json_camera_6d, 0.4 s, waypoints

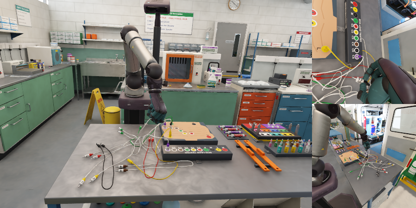R -20 84 889, -48 83 30, 69 56 -45, 0, tips 19 35 106, 19 55 108, 7 45 63, -10 43 56, -22 42 50. Base. Camera 506, 5 -95 -30
{"arm": {"position": [-0.020, 0.084, 0.889], "rotation": [0.544, 0.009, 0.839, 0.691, 0.563, -0.454], "gripper": 0.000, "thumb": [0.019, 0.035, 0.106], "index": [0.019, 0.055, 0.108], "middle": [0.007, 0.045, 0.063], "ring": [-0.010, 0.043, 0.056], "little": [-0.022, 0.042, 0.050]}, "base": [0.000, 0.000, 0.000]}

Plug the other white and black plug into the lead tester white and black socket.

{"arm": {"position": [0.016, 0.096, 0.875], "rotation": [0.634, 0.288, 0.717, 0.556, 0.475, -0.682], "gripper": 0.000, "thumb": [0.020, 0.048, 0.100], "index": [0.021, 0.043, 0.101], "middle": [0.007, 0.045, 0.063], "ring": [-0.010, 0.043, 0.056], "little": [-0.021, 0.041, 0.051]}, "base": [0.000, 0.000, 0.000]}
